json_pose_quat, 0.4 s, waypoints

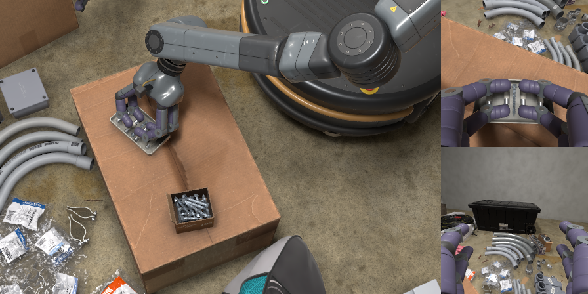R 647 -363 615, 97 24 -7, 25 -97 8, 151, tips 22 -87 176, 22 87 176, -22 87 176, -22 -87 176. L 641 -143 247, 61 2 -79, 3 -100 0, 10, tips 22 15 156, 22 -15 156, -22 -16 155, -22 16 155. Camera 1048 426 1778, -31 -24 -92, -69 72 4
{"right": {"position": [0.647, -0.363, 0.615], "rotation": [0.056, -0.722, -0.119, -0.680], "gripper": 0.151, "thumb": [0.022, -0.087, 0.176], "index": [0.022, 0.087, 0.176], "middle": [-0.022, 0.087, 0.176], "ring": [-0.022, -0.087, 0.176]}, "left": {"position": [0.641, -0.143, 0.247], "rotation": [0.004, -0.946, -0.014, -0.324], "gripper": 0.010, "thumb": [0.022, 0.015, 0.156], "index": [0.022, -0.015, 0.156], "middle": [-0.022, -0.016, 0.155], "ring": [-0.022, 0.016, 0.155]}}

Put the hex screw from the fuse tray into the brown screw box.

{"left": {"position": [0.641, -0.142, 0.244], "rotation": [0.004, -0.945, -0.014, -0.326], "gripper": 0.000, "thumb": [0.022, 0.009, 0.156], "index": [0.022, -0.006, 0.156], "middle": [-0.022, -0.009, 0.156], "ring": [-0.022, 0.009, 0.156]}}
